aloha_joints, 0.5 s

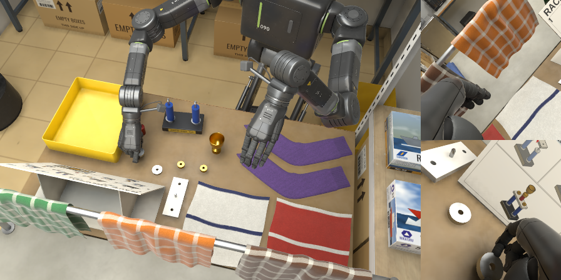R joints 67 40 -72 69 70 -48 3, 628 -246 14, 0 0 -100, 91 42 0, 17, tips 17 24 106, 17 69 108, 6 45 64, -10 42 58, -22 41 52. L joints 82 18 -34 84 37 -112 32, 584 155 342, 0 0 -100, -100 0 0, 96, tips 15 12 123, 21 -106 124, 4 -106 125, -13 -107 122, -28 -104 102. Torso joints 292. Base. Camera 1099 304 1173, -47 -26 -84, -50 87 1
[1.430, 0.310, -0.585, 1.470, 0.645, -1.947, 0.556, 1.00, 0.015, 0.012, 0.123, 0.021, -0.106, 0.124, 0.004, -0.106, 0.125, -0.013, -0.107, 0.122, -0.028, -0.104, 0.102, 1.172, 0.706, -1.252, 1.210, 1.227, -0.831, 0.045, 0.18, 0.017, 0.024, 0.106, 0.017, 0.069, 0.108, 0.006, 0.045, 0.064, -0.010, 0.042, 0.058, -0.022, 0.041, 0.052, 0.292, 0.000, 0.000, 0.000]

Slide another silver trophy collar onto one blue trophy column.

[1.429, 0.310, -0.586, 1.471, 0.645, -1.946, 0.556, 1.00, 0.015, 0.012, 0.123, 0.021, -0.106, 0.124, 0.004, -0.106, 0.125, -0.013, -0.107, 0.122, -0.028, -0.104, 0.102, 1.264, 0.750, -1.256, 1.286, 1.283, -0.925, 0.047, 0.02, 0.016, 0.027, 0.105, 0.018, 0.064, 0.106, 0.006, 0.045, 0.064, -0.011, 0.042, 0.057, -0.021, 0.041, 0.053, 0.292, 0.000, 0.000, 0.000]
